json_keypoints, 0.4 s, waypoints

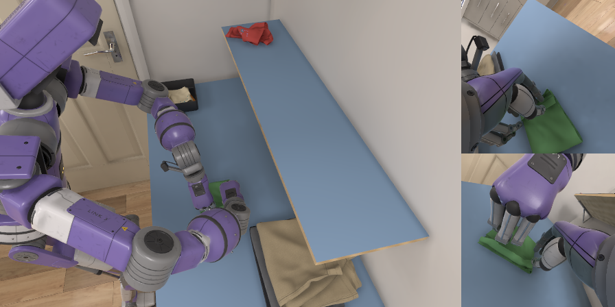R 516 -81 811, 17 31 -93, -2 95 32, 14, tips 16 36 124, 21 64 125, 4 65 125, -13 63 122. L 426 -76 815, 20 31 -93, -3 95 31, 8, tips 16 -33 123, 21 -55 124, 4 -57 125, -12 -56 122. Base. Camera 417 -625 1700, 13 64 -76, 97 -23 -3
{"right": {"points": [496.0, -119.1, 922.8, 516.1, -97.5, 805.3, 515.6, -65.4, 816.0], "thumb": [15.6, 35.9, 123.8], "index": [21.1, 64.0, 125.1], "middle": [3.8, 65.4, 124.9], "ring": [-12.8, 63.2, 122.0]}, "left": {"points": [402.1, -113.8, 926.1, 425.6, -63.2, 819.0, 426.5, -89.8, 810.3], "thumb": [15.7, -32.8, 123.3], "index": [21.2, -54.7, 124.4], "middle": [3.9, -56.9, 124.5], "ring": [-12.5, -56.5, 122.2]}, "base": [0.0, 0.0, 0.000]}

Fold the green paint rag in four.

{"right": {"points": [495.0, -74.9, 937.7, 514.5, -65.4, 819.2, 514.2, -45.7, 822.4], "thumb": [16.5, 45.7, 119.5], "index": [20.8, 53.8, 123.0], "middle": [3.8, 58.6, 123.5], "ring": [-12.8, 60.9, 121.1]}, "left": {"points": [404.0, -73.8, 938.6, 426.6, -42.1, 824.1, 427.4, -70.9, 820.0], "thumb": [14.5, -34.1, 124.8], "index": [21.0, -59.1, 125.7], "middle": [3.9, -59.8, 125.5], "ring": [-12.4, -59.9, 121.4]}, "base": [-0.1, -0.2, 0.000]}
